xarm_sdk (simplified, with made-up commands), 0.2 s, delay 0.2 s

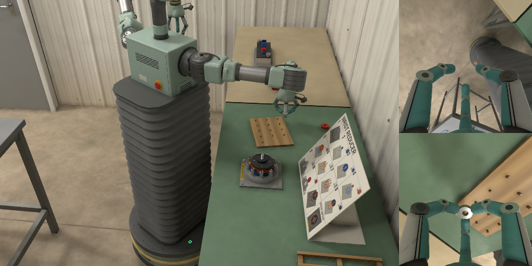R 410 -411 922, 1 -1 -100, -88 48 -1, 23, tips 0 -21 132, 17 9 132, -17 9 132. L 354 250 1196, 0 0 -100, 23 -97 0, 45, tips 0 31 147, 27 -15 147, -27 -15 147. Base. Camera -998 -1204 1965, 58 57 -59, 68 -73 -4
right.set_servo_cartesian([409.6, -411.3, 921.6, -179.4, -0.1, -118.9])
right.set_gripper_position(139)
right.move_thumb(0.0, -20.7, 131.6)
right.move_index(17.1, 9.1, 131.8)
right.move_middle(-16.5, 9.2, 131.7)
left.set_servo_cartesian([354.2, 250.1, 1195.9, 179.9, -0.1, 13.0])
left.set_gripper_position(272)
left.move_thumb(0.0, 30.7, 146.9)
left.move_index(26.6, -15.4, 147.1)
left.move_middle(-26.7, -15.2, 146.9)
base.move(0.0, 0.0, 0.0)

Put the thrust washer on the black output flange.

right.set_servo_cartesian([300.1, -449.5, 946.2, -179.9, -0.1, -118.8])
right.set_gripper_position(51)
right.move_thumb(0.0, -18.6, 129.9)
right.move_index(12.4, 7.1, 129.1)
right.move_middle(-12.5, 6.3, 129.7)
left.set_gripper_position(271)
left.move_thumb(0.0, 30.8, 146.9)
left.move_index(26.7, -15.6, 147.1)
left.move_middle(-26.8, -14.6, 146.8)
